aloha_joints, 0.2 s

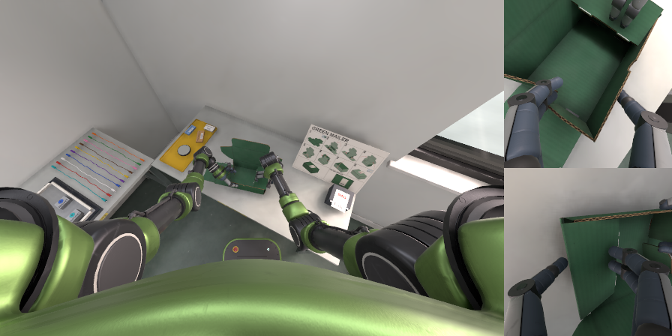R joints -19 9 75 -17 -94 -58, 497 -71 75, 8 34 -94, 22 91 35, 60, tips 0 -39 145, 12 38 147, -12 38 147. L joints 4 26 38 37 -108 -5, 516 105 70, 6 -60 -80, -97 -23 10, 82, tips 0 49 148, 12 -45 149, -12 -54 149. Torso joints 805. Base. Head 0 62. Camera 99 0 992, 47 0 -88, 0 -100 0
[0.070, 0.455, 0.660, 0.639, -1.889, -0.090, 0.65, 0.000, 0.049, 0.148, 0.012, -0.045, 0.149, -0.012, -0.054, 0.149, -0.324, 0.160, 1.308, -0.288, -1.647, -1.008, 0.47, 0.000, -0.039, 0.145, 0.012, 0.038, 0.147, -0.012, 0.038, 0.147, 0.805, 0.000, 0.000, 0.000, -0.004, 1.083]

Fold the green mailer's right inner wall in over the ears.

[0.070, 0.459, 0.649, 0.640, -1.885, -0.089, 0.66, 0.000, 0.050, 0.146, 0.012, -0.051, 0.147, -0.012, -0.051, 0.148, -0.325, 0.160, 1.305, -0.289, -1.646, -1.007, 0.47, 0.000, -0.039, 0.145, 0.012, 0.038, 0.147, -0.012, 0.037, 0.147, 0.805, 0.000, 0.000, 0.000, -0.004, 1.083]
